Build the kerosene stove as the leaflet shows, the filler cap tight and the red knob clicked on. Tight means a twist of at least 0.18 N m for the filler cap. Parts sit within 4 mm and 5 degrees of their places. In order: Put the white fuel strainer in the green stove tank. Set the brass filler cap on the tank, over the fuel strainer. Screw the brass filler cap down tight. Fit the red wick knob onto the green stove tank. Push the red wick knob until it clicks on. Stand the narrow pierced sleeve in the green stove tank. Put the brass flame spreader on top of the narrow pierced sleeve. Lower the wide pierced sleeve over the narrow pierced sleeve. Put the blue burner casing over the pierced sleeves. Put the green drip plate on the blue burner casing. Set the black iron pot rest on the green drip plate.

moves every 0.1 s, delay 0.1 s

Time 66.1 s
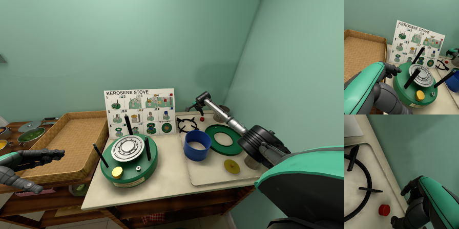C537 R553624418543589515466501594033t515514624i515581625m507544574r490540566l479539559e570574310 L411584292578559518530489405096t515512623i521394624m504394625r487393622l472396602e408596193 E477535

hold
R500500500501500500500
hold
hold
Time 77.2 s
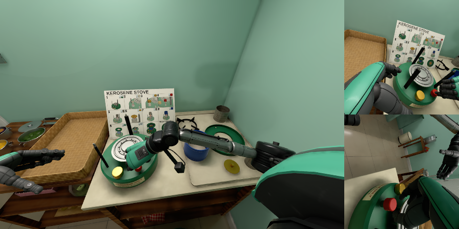C537 R466609313472588537419499441013t515526624i515566626m506543574r490541566l479539560e579580301 L411584292579559518530489405096t515512623i521394624m504394625r487393622l472396602e408596193 E477535

Rt500504500i500494500
Rt500504500i501494500
Rt500504500i501494500
Rt500504500i501495500
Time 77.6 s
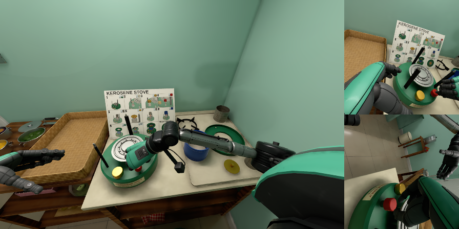C537 R466609313472588537419499441005t515531624i516559626m506543574r490541566l479539560e579580301 L411584292579559518530489405096t515512623i521394624m504394625r487393622l472396602e408596193 E477535

Rt500504500i500497500
Rt500504500
Rt500502500
Rt500508498i501491497m500500499r500500499l500500499
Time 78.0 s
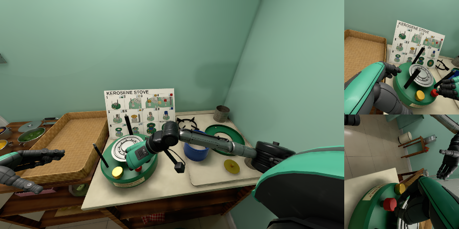C537 R466609313472588537419499441000t515535624i516557626m506543574r490541566l479539560e579580301 L411584292579559518530489405096t515512623i521394624m504394625r487393622l472396602e408596193 E477535

R500501501t500501500i500500499m500501500r500499500l501500500
R500504501500499499500t500501500i500502500m500500501l500500501
R500507500m500500501l500500501
R500509500
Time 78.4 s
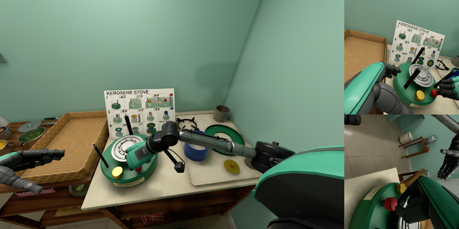C537 R466611313473589537419500441000t515537624i516556625m506544575r490540566l479539560e579580301 L411584292579559518530489405096t515512623i521394624m504394625r487393622l472396602e408596193 E477535

R500510500r500501500
R501511500
R501514500
R501516501t501507498i501496499m500500499r500500499l500500499
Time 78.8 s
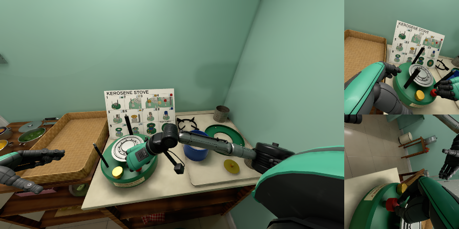C537 R466612313471588538420499441000t514536624i516555625m506544575r490540566l479539560e579581300 L411584292578559518530490405096t515512623i521394624m504394625r487393622l472396602e408596193 E477535

R502516501m500500497r500500498l500500498
Rt502509497i501495498r500500497l501500497
R502516502t502510497i501494498m500500497r500500497
Rt502512497i501493498m500500497l501501498
Rt502513496i501492497m500500497r500501498l500501498
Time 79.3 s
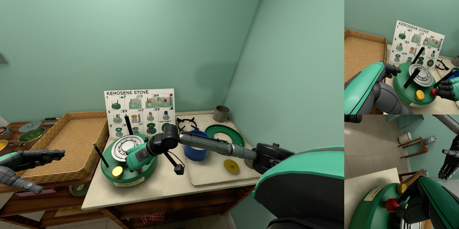C537 R466612313470587538420498441000t514536624i516555624m506544571r490540563l479539557e579581300 L411584292578559518530490405096t515512623i521394624m504394625r487393622l472396602e408596193 E477535

R502517502t503514496i502491497
R502519502t503515495i502489496r500501498
Rt503516495i502488496m500500499l500500499
R502520502t503517494i502488495m500500498
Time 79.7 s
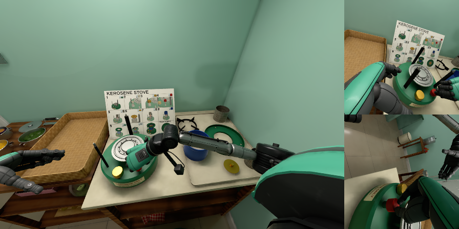C537 R466612313470587538420498441000t514536625i516555624m506544569r490541561l479540555e579581300 L411584292578559518530490405096t515512623i521394624m504394625r487393622l472396602e408596194 E477535

Rt503519493i502487494r500500498l500501499
Rt503520493i502486494m500500498l500501498
Rt504521492i503486494m500500498r500501498
R502514501t503518493i502491497
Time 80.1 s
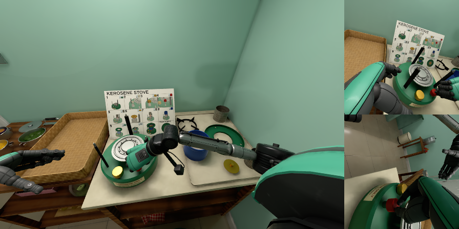C537 R465612313470587538420498441000t514534625i517551622m507544567r490541559l478541553e579581300 L411584292578559518530490405096t515512623i521394624m504394625r487393622l472396602e408596193 E477535

R503505501t502506497i500505501m500500502r500500502l501499502
R503498501t501490499i498519503m500500505r500497504l500499503
R502493500t502482501i498523503r500497505l500500504
R500490500t501478501i498524502l500500503
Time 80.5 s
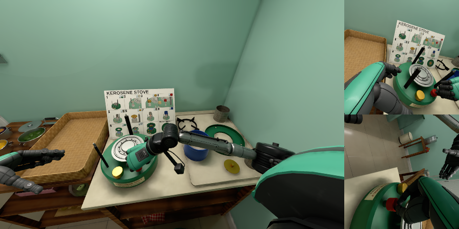C537 R467611313472589537419500441004t515533623i516561624m507544569r490540561l478540555e579580300 L411584292579559518530489405096t515512623i521394624m504394625r487393622l472396602e408596193 E477535

R500492499t500490500i499510500m500500502r500500502
R500495499500501500500i500502500m500500504r500500502l500500501
R500498500500502501500l500500501
Rr500501501
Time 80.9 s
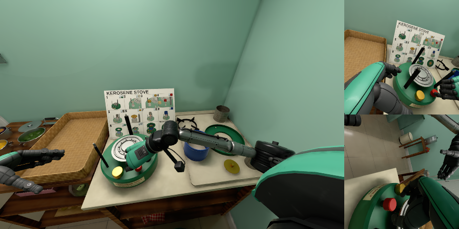C537 R467609313473589537419500441026t515518624i515576625m507544573r490539565l478540558e579580301 L411584292578559518530489405096t515512623i521394624m504394625r487393622l472396602e408596193 E477535

R500500501500499500500i500499500r500501501l501499502
R500502500
R500506500
R500510499
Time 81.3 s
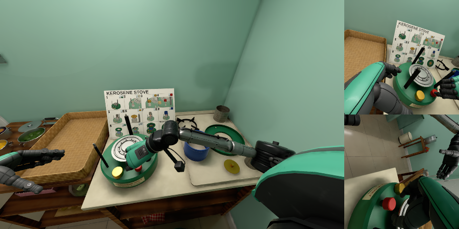C537 R466609313472589537419500441026t515518624i515575625m507544575r490540566l479539560e579580301 L411584292578559518530489405096t515512623i521394624m504394625r487393622l472396602e408596193 E477535

R500513499
R500513499
R500511500
R500508501
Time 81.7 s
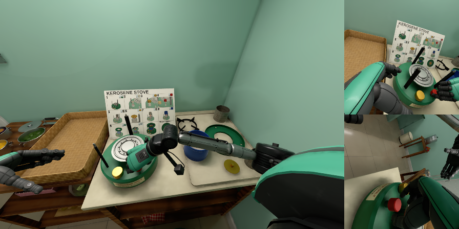C537 R466614313472589537419499441026t515518624i515575625m507544575r490540566l479539560e580581299 L411584292579559518530489405096t515512623i521394624m504394625r487393622l472396602e408596193 E477535

hold
R500501500
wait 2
Rt500504501i500495500
hold
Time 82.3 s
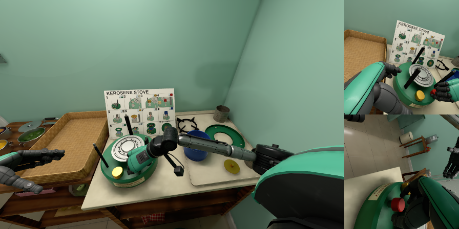C537 R466616313472589537419500441026t515518624i515575625m507544575r490540566l479539560e580582299 L411584292579559518530489405096t515512623i521394624m504394625r487393622l472396602e408596193 E477535

Rt500504500i500495500
Rt500505500i500495500
Rt500505500i500499500
hold
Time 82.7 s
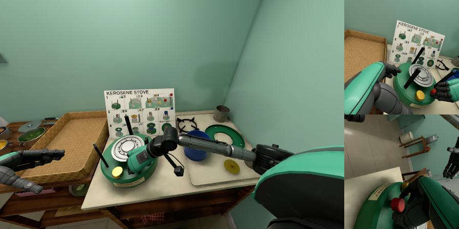C537 R466616313472589537419500441018t516524625i515570626m507544575r490540566l479539560e580582299 L411584292579559518530489405096t515512623i521394624m504394625r487393622l472396602e408596193 E477535

Rt500505500
Rt500503499i500496499
Rt500506498i501491498m500500498r500500499l500500498
Rt500510497i501487497m500500497r500500497
Rt500511497i501487497m500500497l501500497
R501498500m500500497r500500497
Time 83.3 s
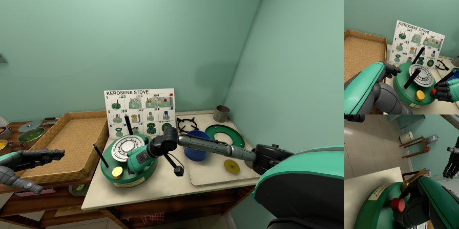C537 R466616313472589537419500441014t515527624i515569625m507544572r490540564l479539558e580582299 L411584292579559518530489405096t515512623i521394624m504394625r487393622l472396602e408596193 E477535

R501497500m500500497r500500497l501500497
R500496500m500500497r500500497
R500496500m500500497r500500497l500500498
Rm500500497r500500497l500500498
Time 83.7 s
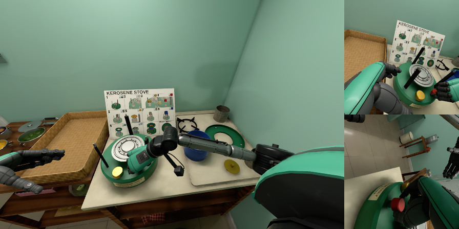C537 R467616313472589537419500441014t515527624i515569625m507544568r491540560l479539555e580581299 L411584292579559518530489405096t515512623i521394624m504394625r487393622l472396602e408596193 E477535

hold
Rm500500497r499501498l500501498
hold
Rm500500497e498505496
Rm500501498r500501499l500501499e495515488
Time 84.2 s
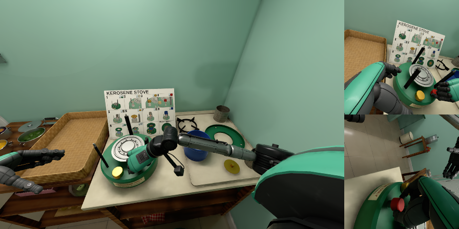C537 R466615313472589537419500441014t516527624i515569625m507544565r490540558l479540552e580581299 L411584292579559518530489405096t515512623i521394624m504394625r487393622l472396602e408596193 E477535

Re491523481
Re488526477
Rr500502499l500501499e486526475
R501497500e486522477
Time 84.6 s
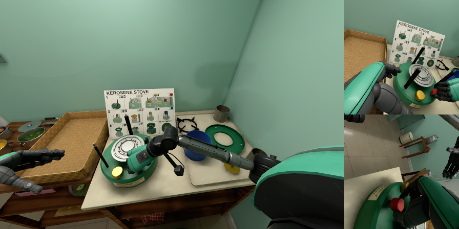C537 R466615313472589537419499441014t516527624i515569625m507545563r490541557l478541552e575592290 L411584292579559518530489405096t515512623i521394624m504394625r487393622l472396602e408596193 E477535

Re491512486
hold
hold
hold
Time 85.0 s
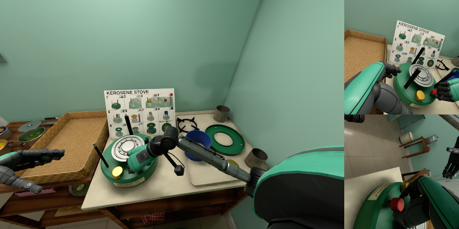C537 R466615313472589537419500441014t516528624i515569625m507545563r490543556l478542551e573595286 L411584292579559518530489405096t515512623i521394624m504394625r487393622l472396602e408596193 E477535

R501497500500501500500t500506499i501492499
R501497500500502501500t500501500i500499500
R501497499500501500500t500499500i500501500
R501499499500499499500t500498500
R500500499500500500500t500497500i500501500
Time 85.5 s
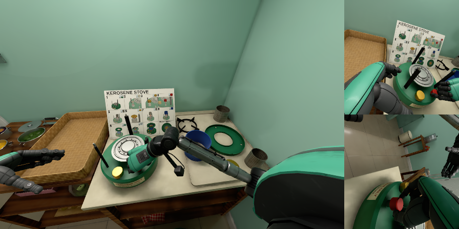C537 R467614313472588538419499442016t516527624i515571626m507545563r490543556l478542551e573595286 L411584292579559518530489405096t515512623i521394624m504394625r487393622l472396602e408596193 E477535

R500499500t500497500i500502500
R501488500t500492500i500507499m500499503r500499502l500499502
R500476500500500499500t500487500i500511499m500498507r500499504l500499503
R500467500499505498500t499483500i500515500m500498507r500497505l501498506
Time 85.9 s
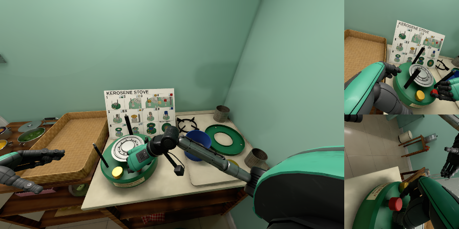C537 R467611313472588538419499442024t516521624i515576625m507544564r490542557l478542552e572595288 L411584292579559518530489405096t515512623i521394624m504394625r487393622l472396602e408596193 E477535

R500464502498511498500t499482500i500517500m499500507r500499506l500499503
R501465503497514498500t499481500i500517500m499500505l501498503
R502468504497514498500t500486500r500501503l501499503
R503467507497516498500r500500502l501499503e482497511
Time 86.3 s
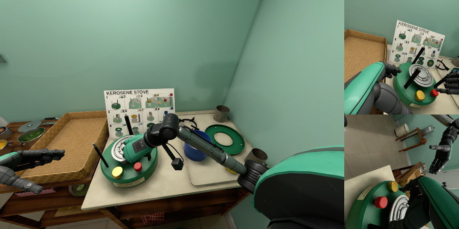C537 R467597314480590539411500455058t514498625i515598625m506543573r490541563l479539557e567593293 L411584292579559518530489405096t515512623i521394624m504394625r487393622l472396602e408596193 E477535

R504464510496518499500r500500502e479495513
R507462513496519499500l500500501e480492516
R510463516496519499500
R513464520496519499500
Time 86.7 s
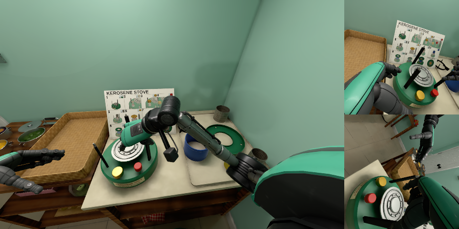C537 R470583318491592537402500478063t515493625i515600625m506543574r490541566l479539559e559590299 L411584292579559518530489405096t515512623i521394624m504394625r487393622l472396602e408596193 E477535

R516467524496519499500
R520471527496518499500e500481518
R524476530496518499500e517472521
R529481531496519500500e527472518
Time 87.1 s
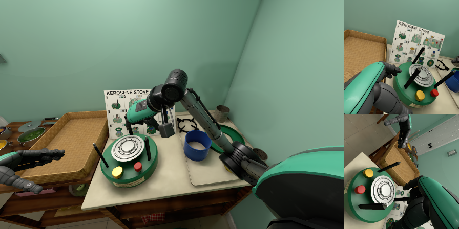C537 R477570328502595532400500505063t515493625i515600625m506543574r490541566l479539559e559582307 L411584292579559518530489405096t515512623i521394624m504394625r487393622l472396602e408596193 E477535

R533485532496519501500e527479510
R536491532495519501500e531482504
R538494532496519501500e532484499
R541500531496519501500
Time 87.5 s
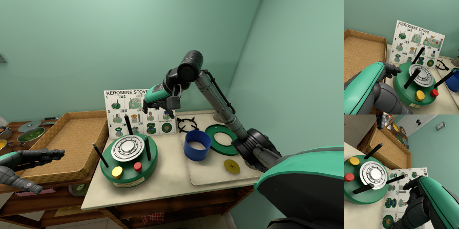C537 R489565339508596525404500528063t515493625i515600625m506543574r490541566l479539559e568575309 L411584292579559518530489405096t515512623i521394624m504394625r487393622l472396602e408596193 E477535

R544504529496519501500
R547508527497519501500
R548510525497519502500
R550513521497518502500
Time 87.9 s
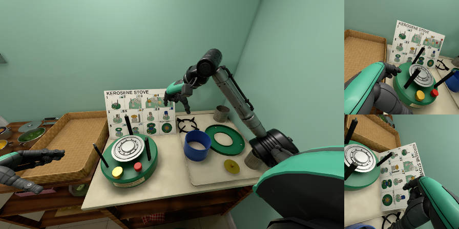C537 R510567353511598517417500556063t515493625i515600625m506543574r490541566l479539559e584573303 L411584292579559518530489405096t515512623i521394624m504394625r487393622l472396602e408596193 E477535

R551515517497517502500
R552517513497517502500e526506473
R552518510498517502500
R552519506498516502500
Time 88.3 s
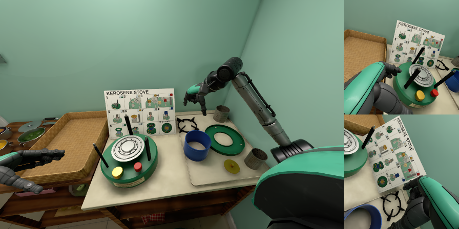C537 R531573359510599509434500575063t515493625i515600625m506543574r490541566l479539559e595575292 L411584292579559518530489405096t515512623i521394624m504394625r487393622l472396602e408596193 E477535

R552520503498515502500
R552521499498514502500
R552521496498514501500
R551521493499514501500
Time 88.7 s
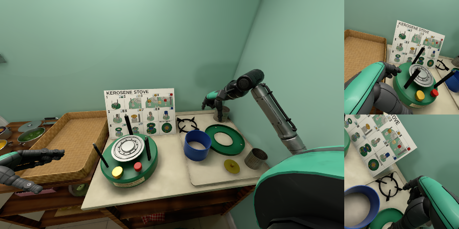C537 R552581360508600504451500587063t515493625i515600625m506543574r490541566l479539559e600581278 L411584292579559518530489405096t515512623i521394624m504394625r487393622l472396602e408596193 E477535

R551522490499513502500
R550522486499512502500
R549521483498511501500
R548521480499511501500
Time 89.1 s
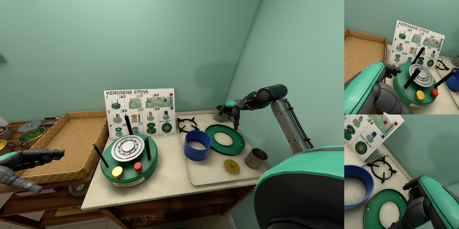C537 R573590355505600502467500595063t515493625i515600625m506543574r490541566l479539559e599588263 L411584292579559518530489405096t515512623i521394624m504394625r487393622l472396602e408596193 E477535

R547521478499511502500
R546521476499510502500
R545521474499509501500
R544521472499508501500
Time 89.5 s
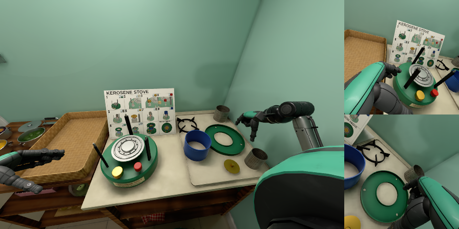C537 R590597347502600500480500598063t515493625i515600625m506543574r490541566l479539559e596592252 L411584292579559518530489405096t515512623i521394624m504394625r487393622l472396602e408596193 E477535

R541521471499507501500
R533520474500505501500
R523518480500504500500
R512511489
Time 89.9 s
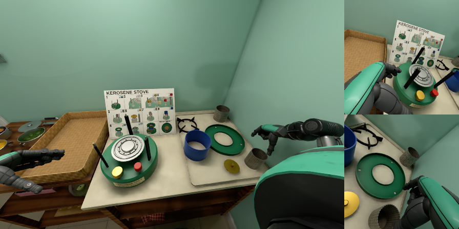C537 R608607335500600500490500600063t515493625i515600625m506543574r490541566l479539559e591595238 L411584292579559518530489405096t515512623i521394624m504394625r487393622l472396602e408596193 E477535

hold
R500500500
hold
R499502500
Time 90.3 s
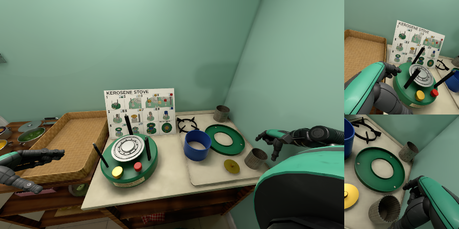C537 R610609333500600500492500600063t515493625i515600625m506543574r490541566l479539559e591595237 L411584292579559518530489405096t515512623i521394624m504394625r487393622l472396602e408596193 E477535

R498512498
R496524497501500501500
R496528498
R498526499
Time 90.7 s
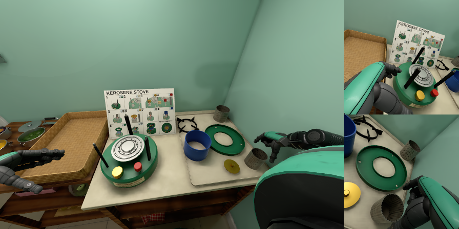C537 R609615333500600500492500600063t515493625i515600625m506543574r490541566l479539559e587596234 L411584292578559518530489405096t515512623i521394624m504394625r487393622l472396602e408596193 E477535

R499519499
R500513499
R500506500
hold
